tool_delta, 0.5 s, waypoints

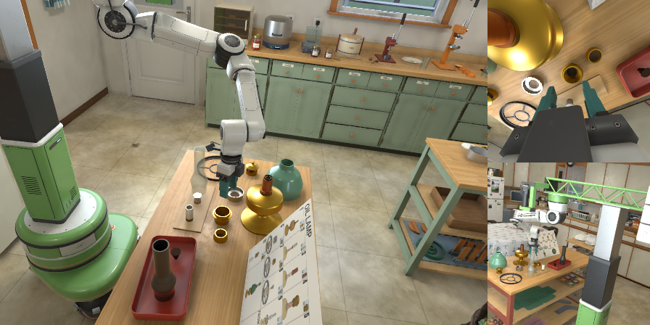R 9 691 847, 0 100 0, -45 0 -89, 52. Base. Camera 840, 5 56 83, 100 -9 0

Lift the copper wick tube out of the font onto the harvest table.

R583447414500500500499 B500500500
